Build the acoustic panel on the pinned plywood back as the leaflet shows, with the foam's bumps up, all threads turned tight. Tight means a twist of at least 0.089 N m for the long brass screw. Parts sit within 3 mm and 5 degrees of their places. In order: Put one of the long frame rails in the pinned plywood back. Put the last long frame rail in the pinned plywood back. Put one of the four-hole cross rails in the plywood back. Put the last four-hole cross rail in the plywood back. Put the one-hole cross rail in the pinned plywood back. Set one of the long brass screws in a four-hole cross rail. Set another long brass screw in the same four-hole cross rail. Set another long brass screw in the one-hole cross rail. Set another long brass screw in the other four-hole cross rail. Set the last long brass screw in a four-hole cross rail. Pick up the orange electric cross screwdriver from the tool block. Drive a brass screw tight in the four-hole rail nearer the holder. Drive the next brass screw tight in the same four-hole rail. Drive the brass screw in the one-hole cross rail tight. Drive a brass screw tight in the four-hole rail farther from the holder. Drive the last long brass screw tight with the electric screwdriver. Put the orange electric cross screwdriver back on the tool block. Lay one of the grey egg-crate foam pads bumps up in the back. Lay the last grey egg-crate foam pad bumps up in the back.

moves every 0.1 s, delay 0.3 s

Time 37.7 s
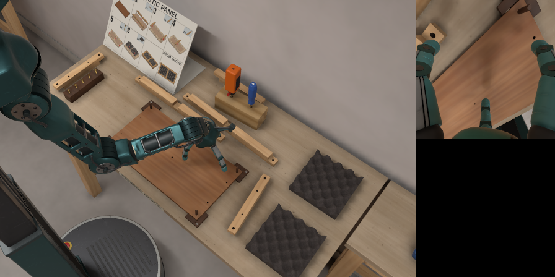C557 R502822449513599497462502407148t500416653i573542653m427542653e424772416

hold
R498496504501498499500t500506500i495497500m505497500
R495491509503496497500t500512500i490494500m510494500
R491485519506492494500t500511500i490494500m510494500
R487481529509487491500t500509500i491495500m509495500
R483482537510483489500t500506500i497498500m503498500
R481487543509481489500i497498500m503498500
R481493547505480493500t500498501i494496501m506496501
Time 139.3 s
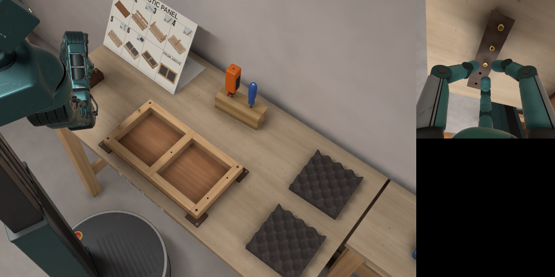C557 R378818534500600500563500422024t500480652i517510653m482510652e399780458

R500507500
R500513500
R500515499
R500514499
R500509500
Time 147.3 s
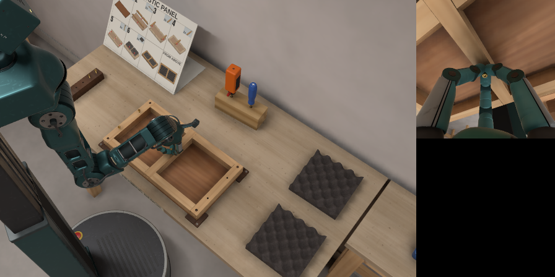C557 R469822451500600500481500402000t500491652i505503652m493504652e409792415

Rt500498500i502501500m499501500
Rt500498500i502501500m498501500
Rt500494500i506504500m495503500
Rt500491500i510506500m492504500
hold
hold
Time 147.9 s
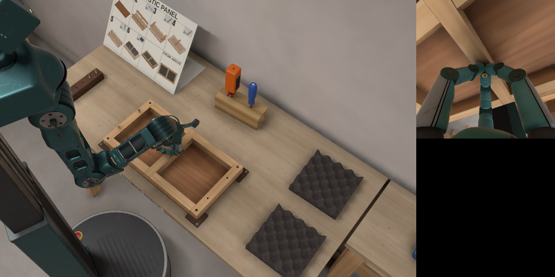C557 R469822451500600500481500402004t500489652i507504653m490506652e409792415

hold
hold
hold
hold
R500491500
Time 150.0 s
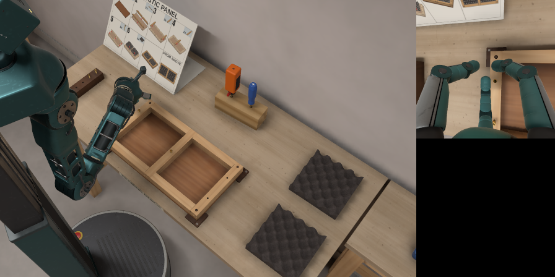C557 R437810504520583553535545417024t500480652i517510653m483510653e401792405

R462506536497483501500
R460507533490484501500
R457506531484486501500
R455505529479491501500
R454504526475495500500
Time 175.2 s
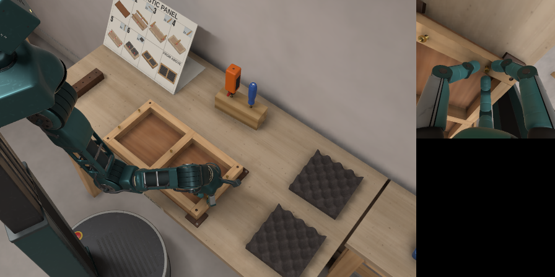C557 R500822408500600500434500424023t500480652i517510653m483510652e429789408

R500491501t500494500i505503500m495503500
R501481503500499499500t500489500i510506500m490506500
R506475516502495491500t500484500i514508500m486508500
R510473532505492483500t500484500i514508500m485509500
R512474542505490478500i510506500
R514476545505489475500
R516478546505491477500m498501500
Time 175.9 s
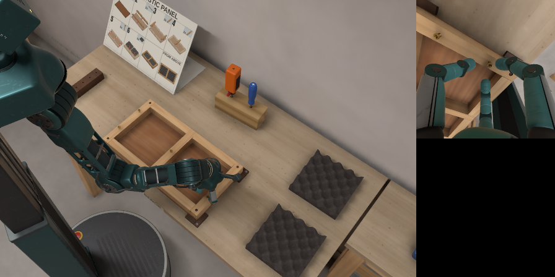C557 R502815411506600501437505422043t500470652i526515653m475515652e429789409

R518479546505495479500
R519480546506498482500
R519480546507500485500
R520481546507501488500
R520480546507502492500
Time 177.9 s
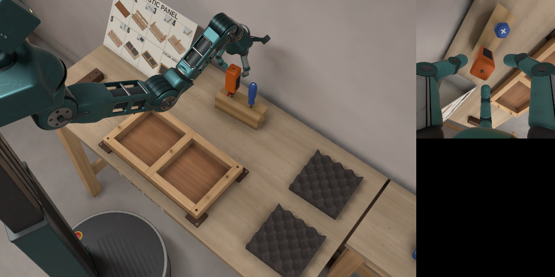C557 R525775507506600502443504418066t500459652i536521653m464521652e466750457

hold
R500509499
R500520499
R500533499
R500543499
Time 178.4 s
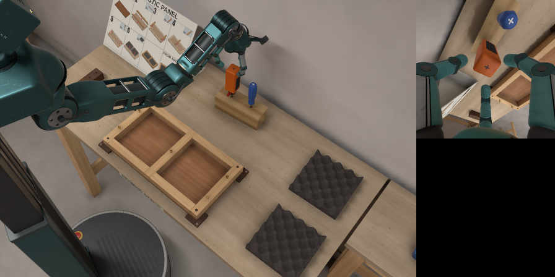C557 R523777509501600500443500418066t500459652i536521653m464521652e466749459

R500543499
R500536500
R500526500
R500518500
R500509500
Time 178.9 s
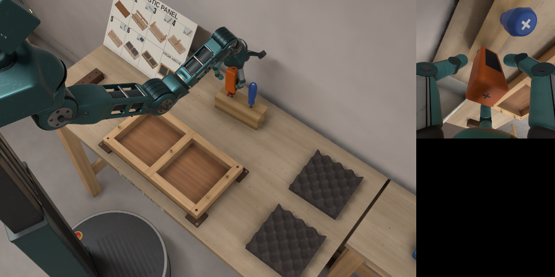C557 R523795509500600500443500418066t500459652i536521653m464521652e462756456

hold
hold
Rt500502500i497498500m502499500
Rt500505500i495497500m504497500
hold
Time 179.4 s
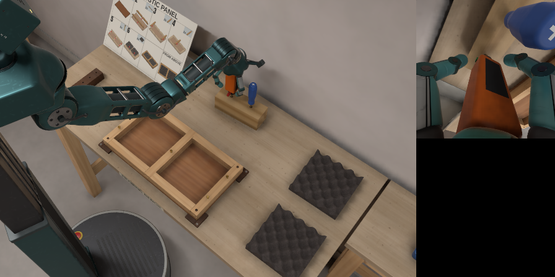C557 R523803509501600500443500418066t500459652i536521653m464521652e461758455

Rt500505500i495497500m504497500
Rt500505500i495497500m504497500
Rt500505500m504497500
Rt500505500i495497500m504497500
Rt500505500i495497500m501500500
Rt500504500i500500499
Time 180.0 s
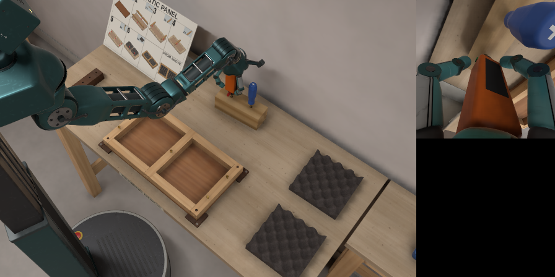C557 R523803509501600500443500418054t500465652i530517653m469518652e461758455

Rt500505500i500500499
Rt500505498i491495497m509495497
Rt500516493i475486489m524486489
Rt500526487i464479478m536480479
Rt500528485i462478475m538478476
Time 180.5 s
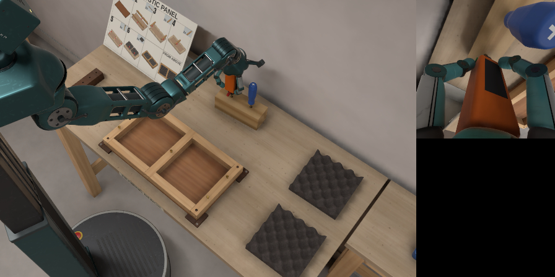C557 R523803509501600500443500418046t500472653i528516653m471517653e461758455

hold
Rt500526486
hold
Rm538479476
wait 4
R500498499i462480475m538480476
Ri462480475m538480476
Ri462480475m538480476
Ri462480475m538480476
Ri462480475m538480476
R499493500i462480475m538480476
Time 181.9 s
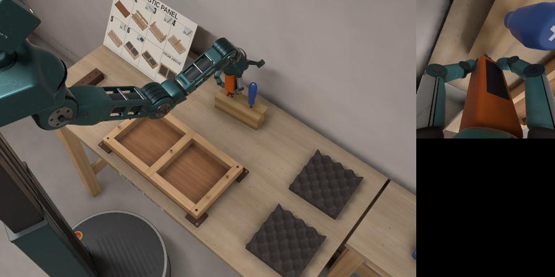C557 R523803509501600500443500418040t500476651i525514652m473516652e461758455

R499484500i462480475m538480476
R500471500i462480475m538480476
R500462500i462480475m538480476
R500460500t500525487i462480475m539481476
R500467500i461481475m539481476
R499479500i461481475m539481476
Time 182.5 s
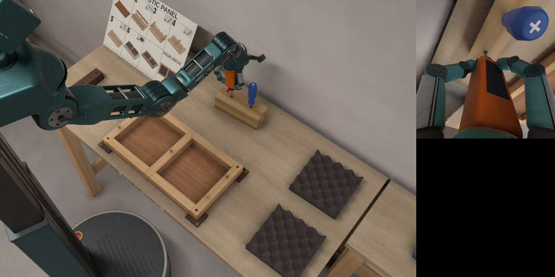C557 R523795509501600500443501418040t500476651i525514652m473516652e462757456

R499491499i461481475m539481476
Ri461481475m539481476
Ri461481475m539481476
R500499500i461481475m539481476
Ri461481475m539481476
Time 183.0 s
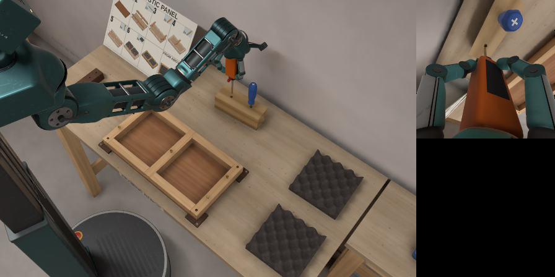C557 R523783509501600500443501418040t500476651i525514652m473516652e464752458

Ri461481475m539481476
R500497500i461481475m539482476
R499491500i461481475m539482476e501491500
R499482499i461482475m539482476e500483500
R500475499i461482475m539482476e501477500
R499472499i461482475m539482476e502476501
R499474500i461482475m539482475e501477501
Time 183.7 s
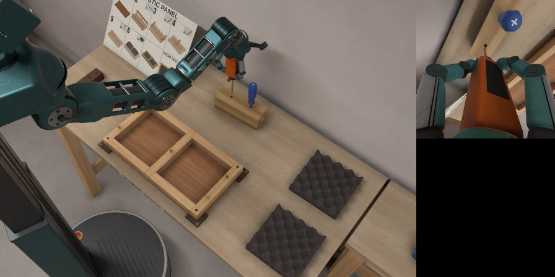C557 R523782509501600500443500418040t500476651i525514652m473516652e464751458

R500477500i461482475m540482475e501478500
R500479500i461482475m540482475e501479500
R500481500i461482475m540482475e500480500
R500486500i460482475m540482475e499483499
Ri460482475m540482475
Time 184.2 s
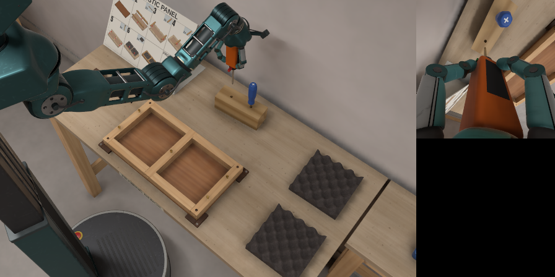C557 R523769509501600500443500418040t500476651i525514652m473516652e465738458

Ri460482474m540482475
Ri460482474m540482475
Rt500524487i460482474m540482475
Ri460482475m540482475
R496498499500499500500i460482475m540482475
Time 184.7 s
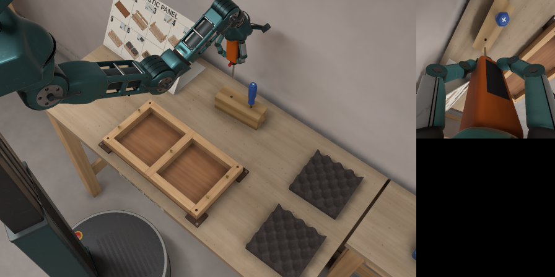C557 R523764509501600500443500418040t500476651i525514652m473516652e464732458

R489500497500497500500i460482475m540482475
R479504495500495500500t500524488i460482475m540482475
R466507492500493500500i460482474m540482475
R455510490500490501500i460482474m540482475
R450512489500489501500i460482474m540482474
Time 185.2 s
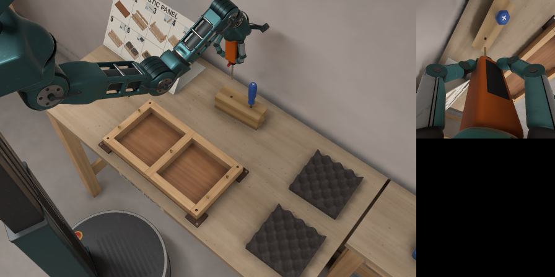C557 R522764508501600500444500417040t500476651i525514652m473516652e463734457

R449512490499488501500i460482474m541482474
R448513492499486501500i460482474m541482474
R448514494499486501500i460482474m541482474
R448515495499486501500i460482474m541482474
R448514496499485502500i459482474m541482474
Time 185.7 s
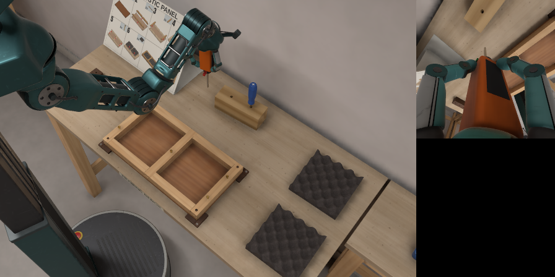C557 R498770503501600500460501408040t500476651i525514652m473516652e450750452

R448514495498485502500t500523488i459482474m541483474
R448514494499485501500i459482474m541483474
R448514494499486501500i459482474m541483474
R449513494499486501500i459482473m541483474
R451512493499487501500i459482474m541483474
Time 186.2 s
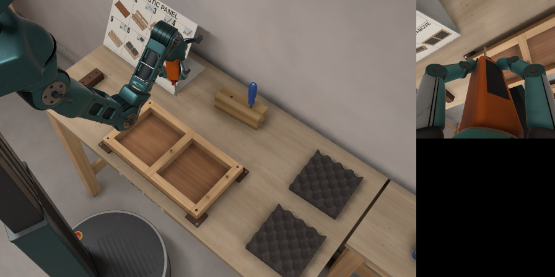C557 R473777501500600499484499401040t500476651i525514652m473516652e434762445

R457511493499489501500i459482474m541483474
R468509495500491501500i459482474m541483474
R479505497500494501500i459483474m541483474
R490502499t500523489i459483474m541483474
Ri459483474m541483474
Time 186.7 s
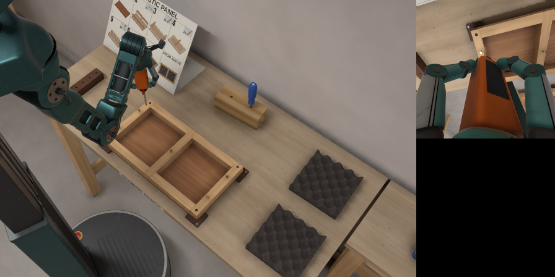C557 R443785497500600497512497401040t500476651i525514652m473516652e419768437

R501499500i459483474m541483474
Ri459483473m541483473
Ri459483473m541483473
Ri459483473m541483473
R499502500i459483473m541483474
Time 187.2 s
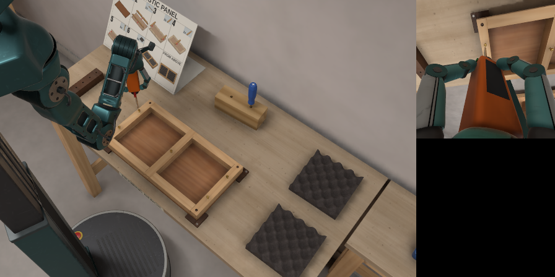C557 R437787497500600497517497402040t500476651i525514652m473516652e417769434

R499506500500500498500i459483473m541483474
R499507500t500522489i459483473m542483474
R499505500i458483473m542483474
R500503499i458483473m542483474
R500502499i458483473m542483473
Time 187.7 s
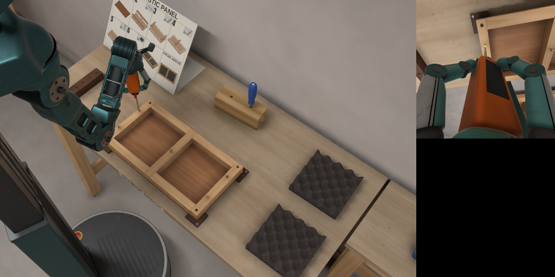C557 R437789497501600497517497402040t500476651i525514652m473515652e416770434

R500503500i459483473m542483473
R500504500i459483473m542483473
R500506499i459483474m542483474
R500507499i459484474m541484474
R500508499i460484475m541484475
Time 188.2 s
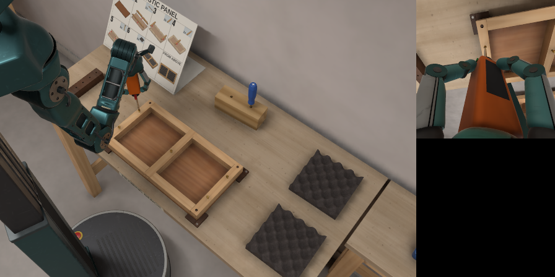C557 R437791497501600497517497401040t500476651i525514652m473515652e415770432

R500508500i459484475m541484475
R500509500t500526486i463479476m536479478
hold
R500509499
R500509499
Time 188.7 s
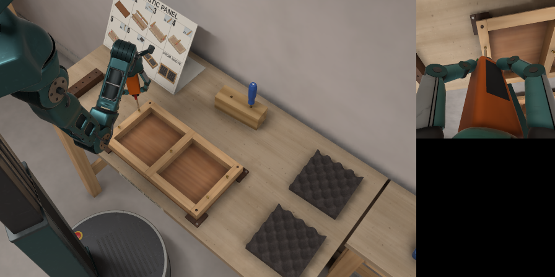C557 R437791497502600498517498401039t500476651i525514652m473515651e415770432

R500509499
R500509499
R500509499
R499510500
hold
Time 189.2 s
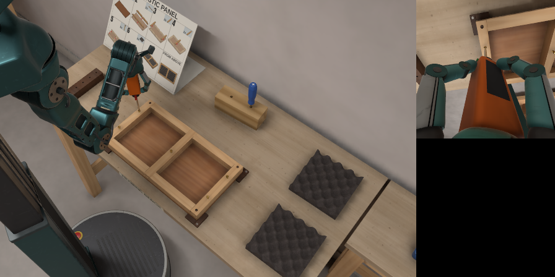C557 R437792497502600498517497402039t500476650i525514652m473515651e415770432

R500510499
hold
R500510499
hold
R500510499
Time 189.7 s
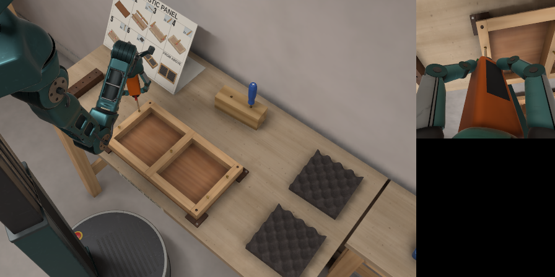C557 R437792497502600498517497402039t500476650i525514652m473515651e415770432

hold
R499510499
hold
hold
hold
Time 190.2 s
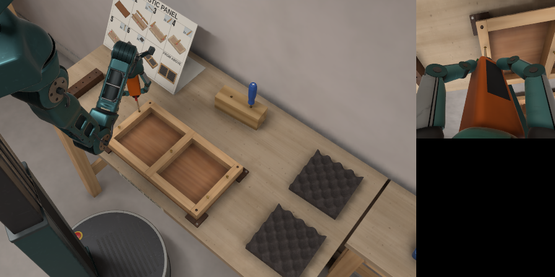C557 R437793497502600498517497402039t500476650i525514652m473515651e415770431

hold
hold
R500508499
hold
hold
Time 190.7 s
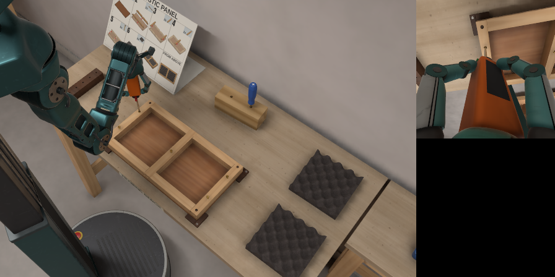C557 R437793497502600498517497402039t500476650i525514652m473515651e415770431

hold
hold
R500504499
R500501499499502501500
R500500499499501501500
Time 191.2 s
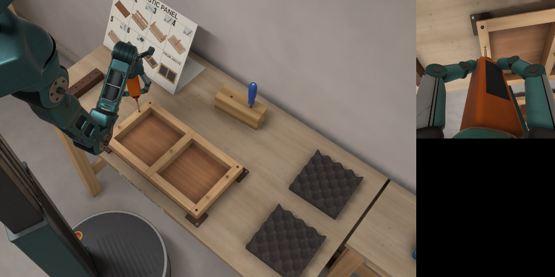C557 R437794497502600498519497402039t500476650i525514652m473515651e415770431

R500499499500500500500
R499498499500498500500
R499498499500497500500
R500496500501497500500
R500492500501498500500
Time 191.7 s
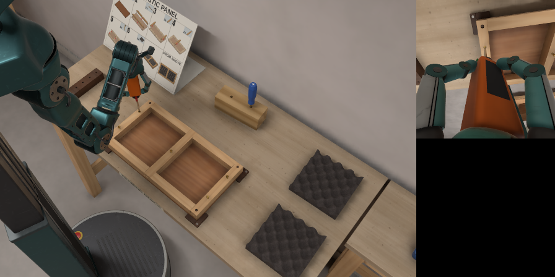C557 R437793497502600497521496402039t500476650i525514652m473515652e415770432

R498486498500498501500
R494481494499498501500
R485483483499494500500
R475489472500489500500
R471496466501487500500
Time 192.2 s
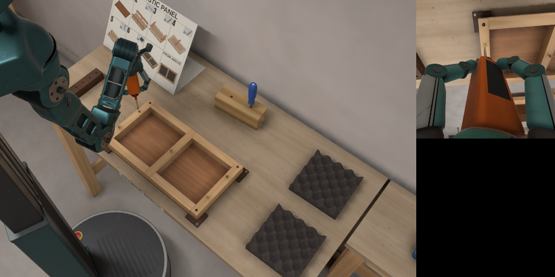C557 R437789496501600497526497404039t500476650i525514652m473516652e416770433

R472501466502487500500
R478505473501489501500
R485506482500492501500
R493503492
R498501498499499500500
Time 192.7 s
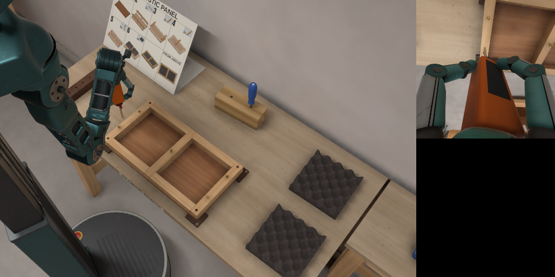C557 R423786481502600499545499411039t500476650i525514652m473516652e410772423

hold
hold
hold
hold
hold
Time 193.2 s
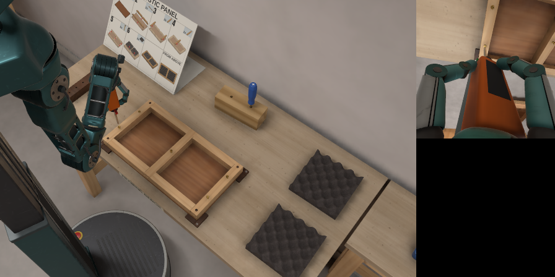C557 R421787478502600499550498413039t500476650i525514652m473516652e408773417

R500500500
Rt500525487i463479475m537479476
hold
hold
R500503500
R500507500499500499500
